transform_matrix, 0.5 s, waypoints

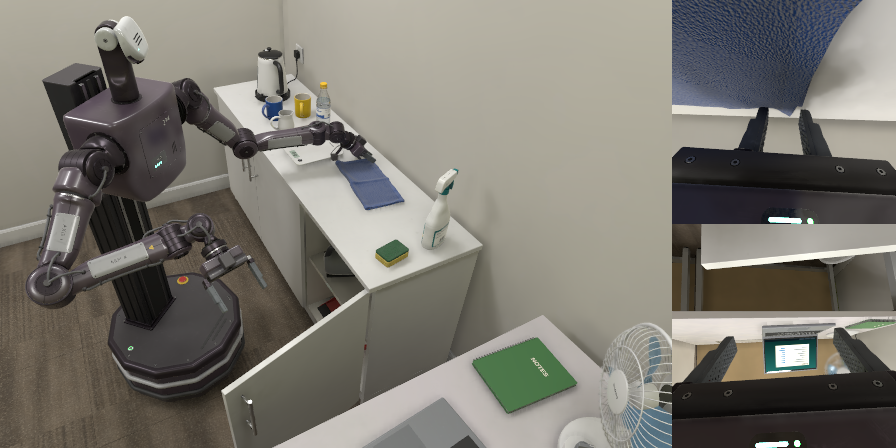R 508 -290 876, 71 -41 -57, 50 87 0, 110. L 616 667 751, 61 43 -67, -57 82 0, 34. Camera 952 -1010 1802, -21 74 -64, 96 29 2
right matrix: -0.498 0.496 0.711 0.508 0.286 0.868 -0.406 -0.290 -0.819 0.001 -0.574 0.876; gripper: 0.110
left matrix: -0.551 -0.572 0.608 0.616 -0.380 0.820 0.427 0.667 -0.743 0.004 -0.670 0.751; gripper: 0.034

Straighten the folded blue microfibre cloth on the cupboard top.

left matrix: -0.552 -0.572 0.607 0.625 -0.381 0.820 0.426 0.654 -0.742 0.004 -0.670 0.748; gripper: 0.009
